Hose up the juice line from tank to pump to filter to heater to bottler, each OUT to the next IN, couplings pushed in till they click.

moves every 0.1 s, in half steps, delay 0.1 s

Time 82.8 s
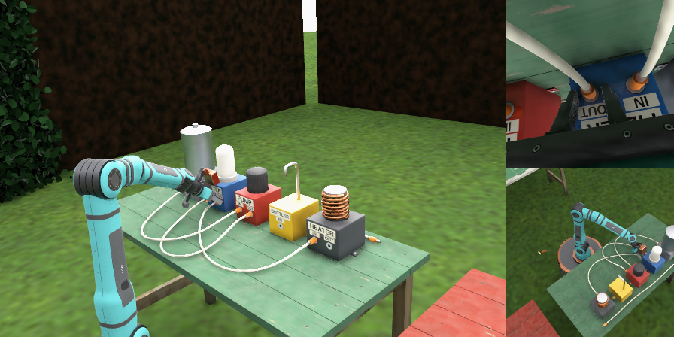C519 R449708728555568549433500574034

R493426437496512504500
R504412418492520509500
R516404400489530512500
R527402390489536517500
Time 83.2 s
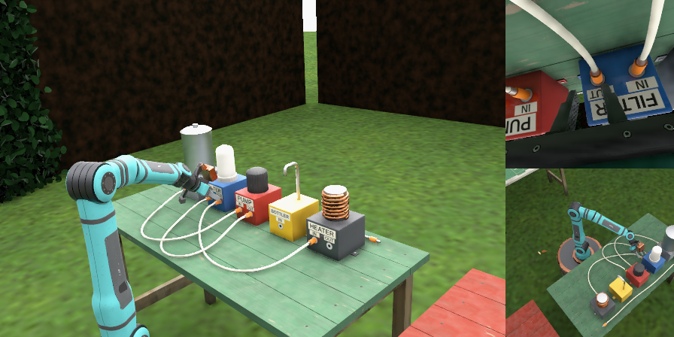C519 R448699720556569546436500577034

R535402383488538519500
R540404379489540519500
R545406379489540521500
R550408381489542519500
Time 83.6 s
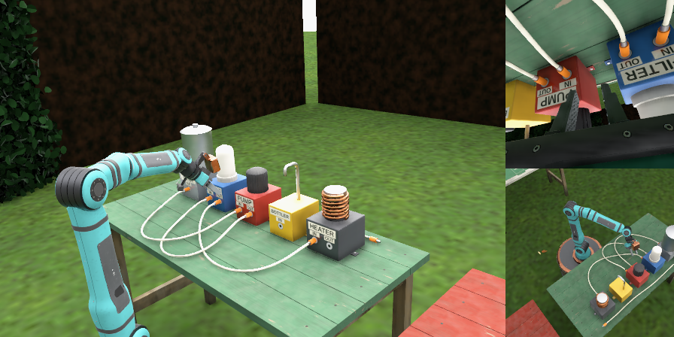C519 R452685704556576532451499587034

R560410387489542522500
R576412400491542520500
R591414414492542521500
R609422437494542521500
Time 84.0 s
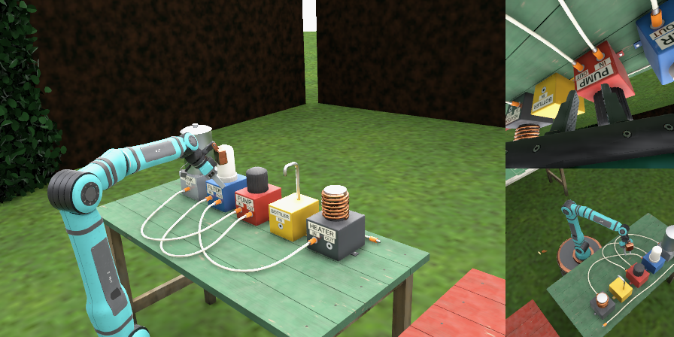C519 R460672687552584517471500596034

R622432465495542521500
R632448493496542522500
R637460517499540522500
R637472536500540522500
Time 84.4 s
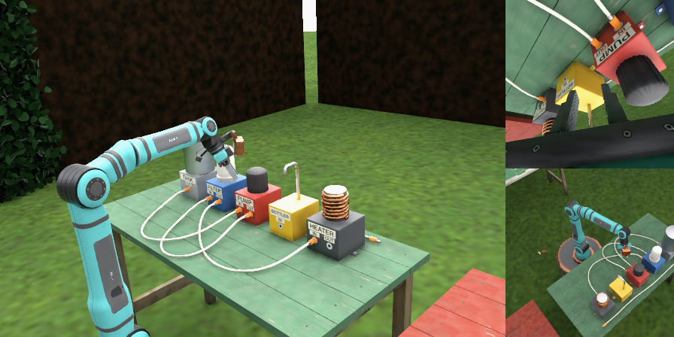C519 R477661680544589504491500600034

R634482553501540522500
R631492564500542522500
R627502571502542522500
R624512575505542522500
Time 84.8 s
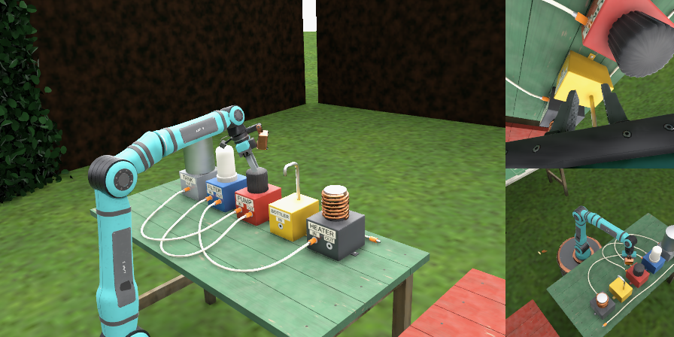C519 R497657686533594496512500599034

R622524578506540519500
R617538577507540519500
R612556575508540519500
R600576569509540520500
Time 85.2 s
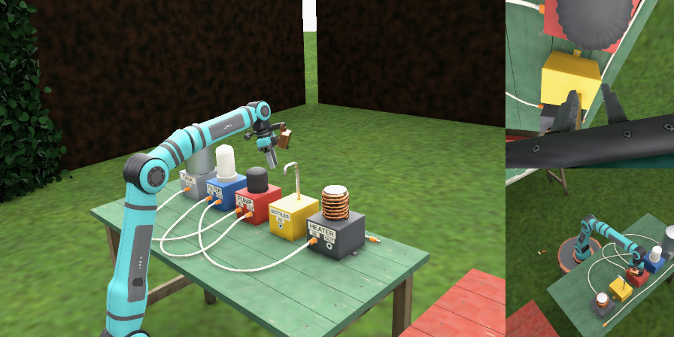C519 R516660698521597492533500594034

R588596561510540520500
R570614549511540519500
R552628538512540518500
R534626529512536516500
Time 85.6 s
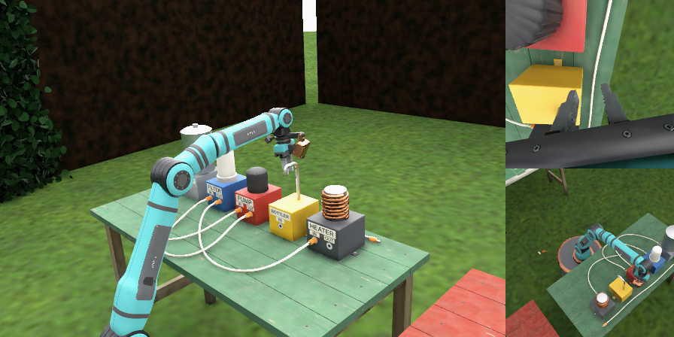C519 R530673708509599494552500585034

R517616518512530514500
R507584510509522508500
R501552504
R498522501
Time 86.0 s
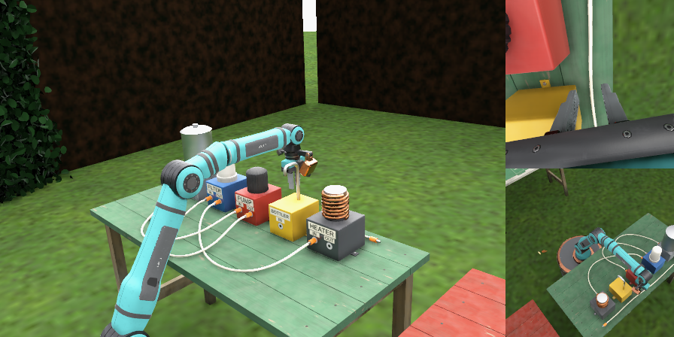C519 R535691712501600499566500575034

hold
hold
hold
hold
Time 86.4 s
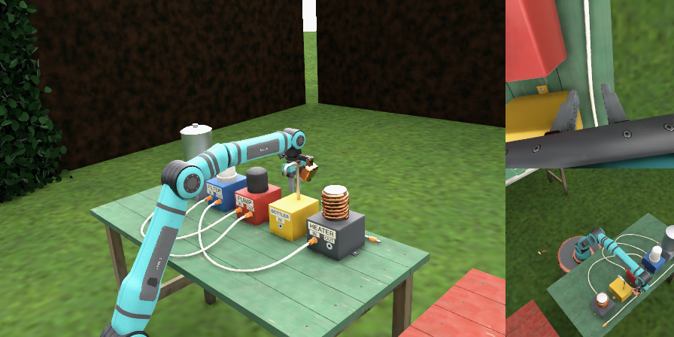C519 R535694712500600500568500574034

hold
hold
R497496500
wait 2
R493530504500500500490
R490564507
R488598508500498500500
R493614507
R494608503500496500500
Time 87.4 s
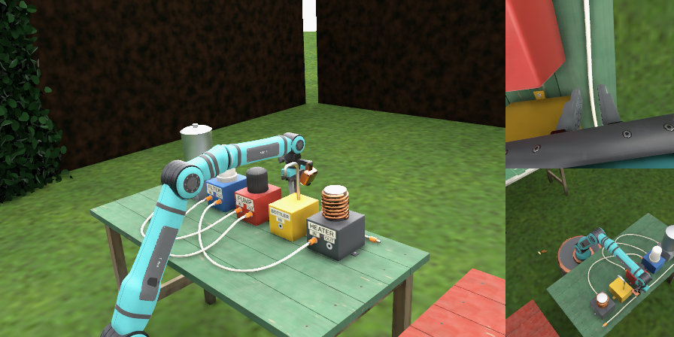C519 R534702713500600500568500574024

R496594501500496500500
R497568500
R497546500
hold
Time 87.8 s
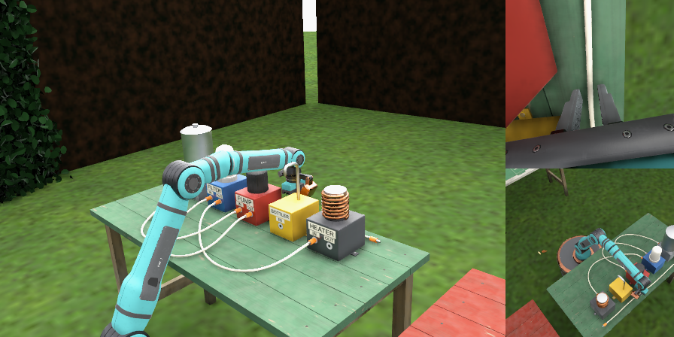C519 R534717713500600500566501575024

hold
hold
R499500498500498500476
hold
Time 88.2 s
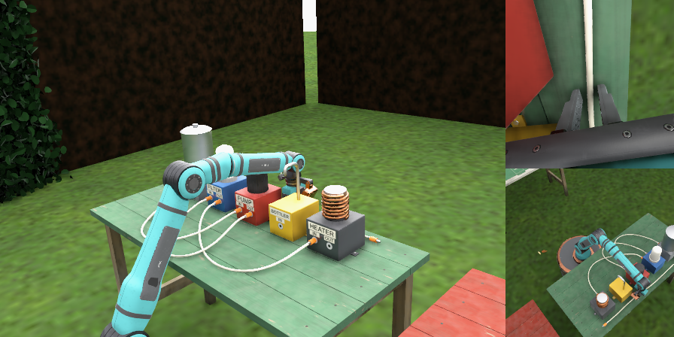C519 R534720713500600500566500575024

hold
hold
R497498500
hold
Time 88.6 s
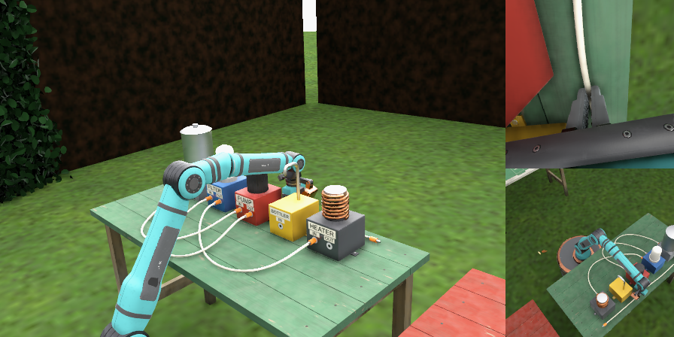C519 R534721713500600500565501576006

hold
R497482500
R497464500
R499434498
R499408498
R500382497
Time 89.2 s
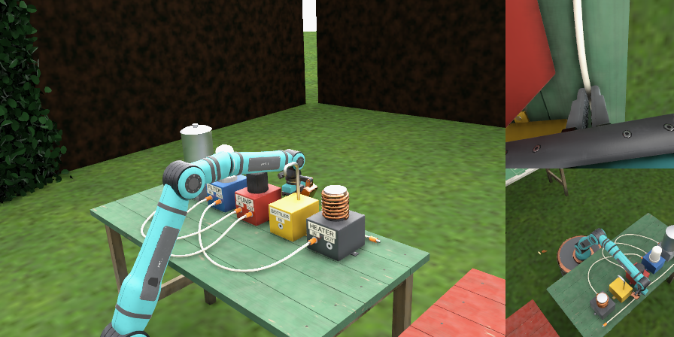C519 R534717713500600500565501576006

R500364494
R500354494
R502348493503500497500
R505348493509500492500
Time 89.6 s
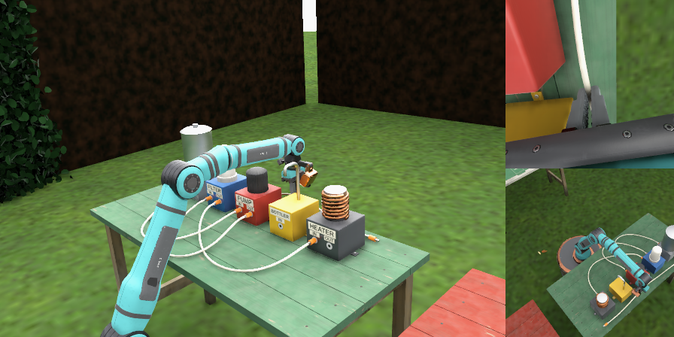C519 R534699713500600500565500576006

R506346492518500484500
R506346489526500478500
R508346488532500473500
R509344487535500470500
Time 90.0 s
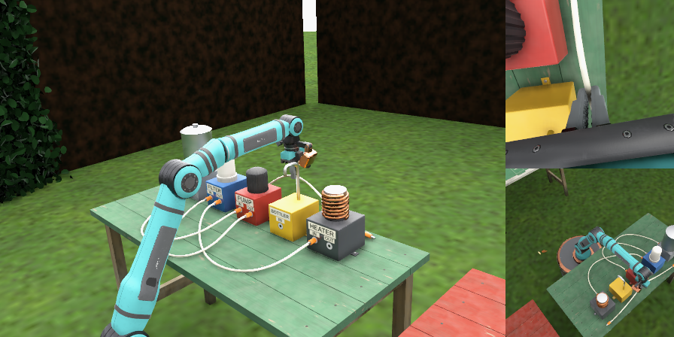C519 R535676712505600506565492575006

R512346487536502469500
R513344484536502469500
R514346483536502469500
R514354483535500470500
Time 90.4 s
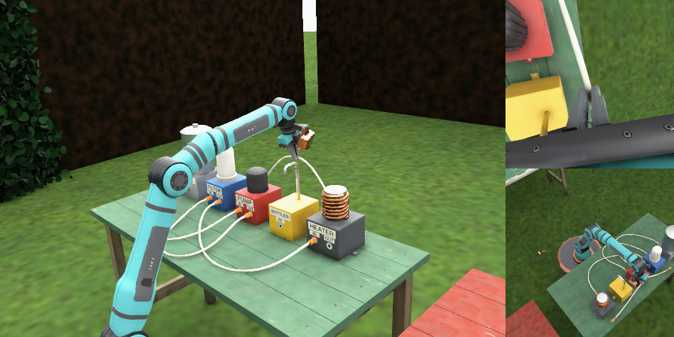C519 R537654710520595524562469572006

R512368484532500472500
R511390485524500476500
R507412486518500481500
R503442492514500488500
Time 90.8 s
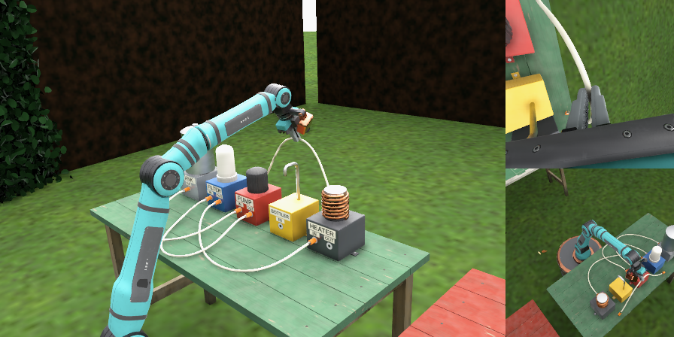C519 R540634708533586539557449565006

R500468494508500493500
hold
hold
hold
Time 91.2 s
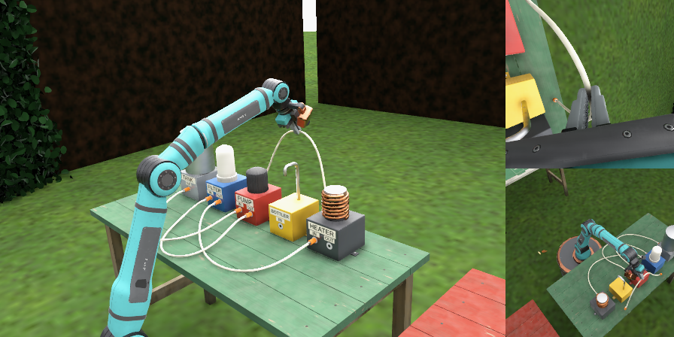C519 R541627706538582543554443562006

hold
hold
hold
R499476496505500496500
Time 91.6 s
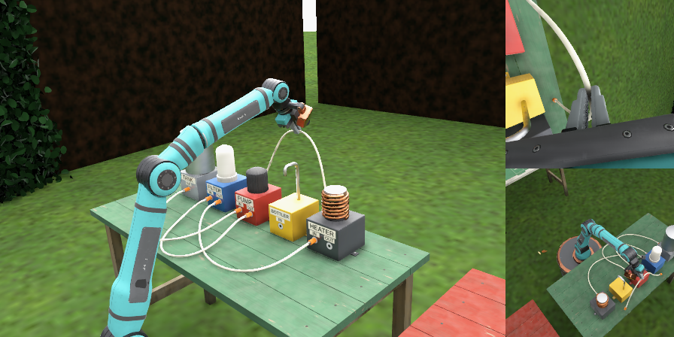C519 R541627706538582543554442562006

R502450490511500491500
R505414482520502483500
R507384475527502476500
R511360467532502472500
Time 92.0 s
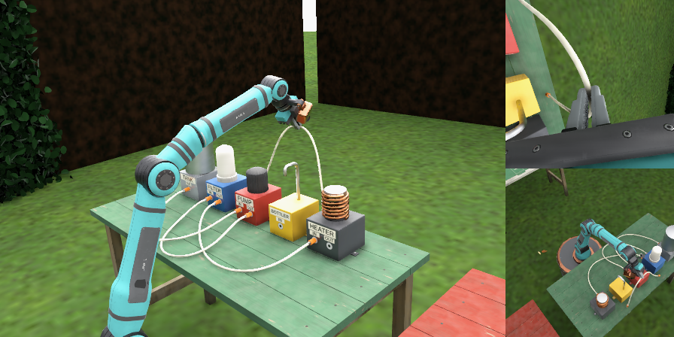C519 R541620705542577548551437558006

R510346460536500468500
R509342450536500468500
R503340441534502469500
R497346428527502473500
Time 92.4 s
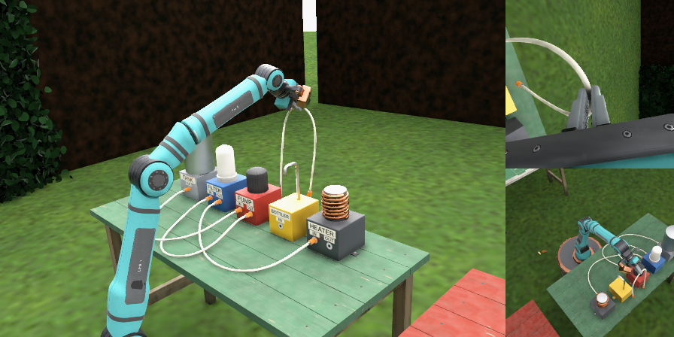C519 R543598699552561560540421546006

R489356416521502479500
R477372400
R466390386509502492500
R452416374
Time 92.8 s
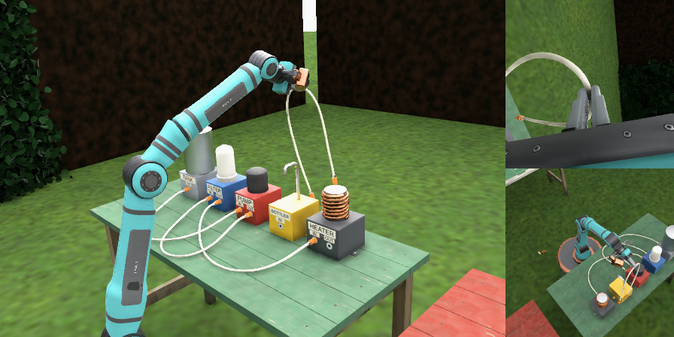C519 R542577687559548565532412536006

R440438363
R432464359
R429486356
R429512356497502503500
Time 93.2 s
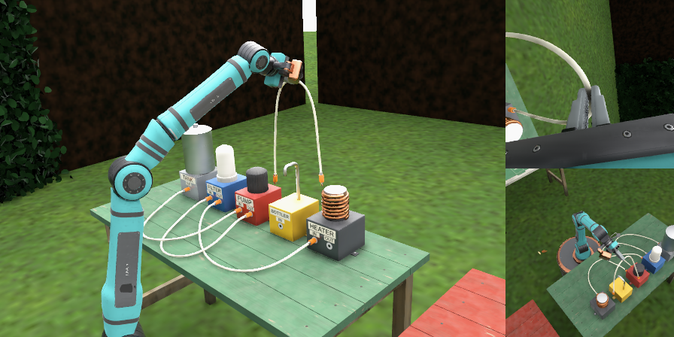C519 R534568666559546566531411534006

R433534358494502505500
R443560363488502511500
R453584372484500515500
R462604383475500520500
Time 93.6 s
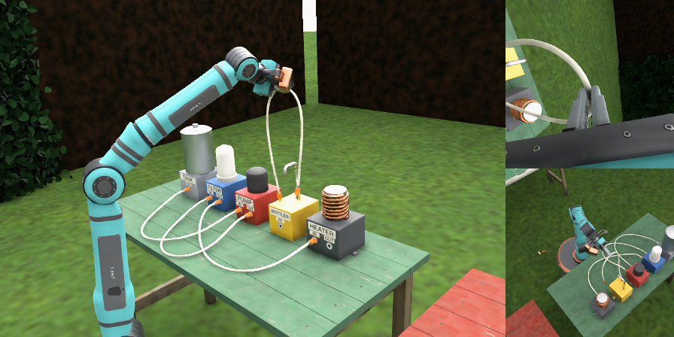C519 R525573645559550564534413536006

R467618394471500524500
R464622400465502530500
R457622403463502534500
R445618401460502536500
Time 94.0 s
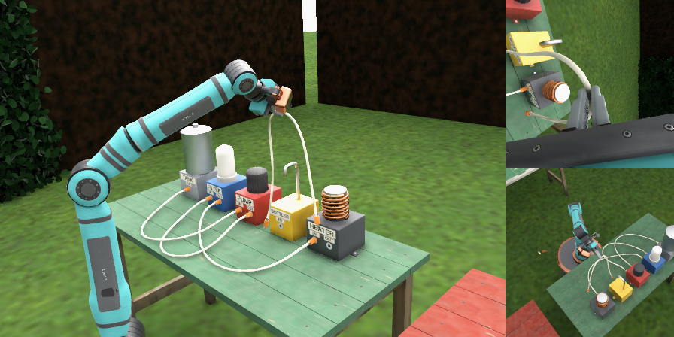C519 R520591629552565556544424548006

R429612399459500538500
R416604395460500537500
R406600393460500537500
R396594394463500534500
